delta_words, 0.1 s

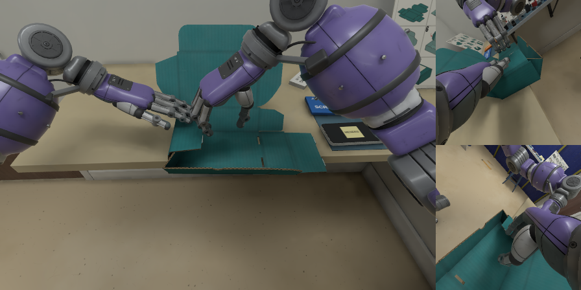R 13 276 309, 3 99 12, -97 6 -22, 48, tips 15 15 124, 21 78 126, 4 78 125, -12 79 122. L -155 331 351, 13 99 2, -99 13 -8, 28, tips 55 -104 74, 27 -143 97, 4 -151 105, -18 -145 97. Base. Head 0 47. Camera 1143, 0 73 68, 100 0 0

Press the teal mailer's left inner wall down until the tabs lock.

R left 14 up 4 near 17 tipaway 4 ccw 9 tipright 2 open 1t500500500i500500500m500500500r500500500 L left 2 down 4 tipleft 1 close 15t500500500i500500500m500509508r500501500 B500500500
